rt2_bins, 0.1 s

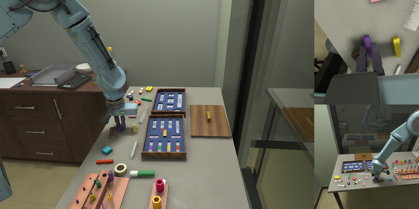R 562 -22 17, 0 0 -100, 70 -72 1, 9. Camera 241 -637 486, 56 66 -50, 74 -67 -6

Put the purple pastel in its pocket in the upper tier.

0 128 127 133 128 128 128 232
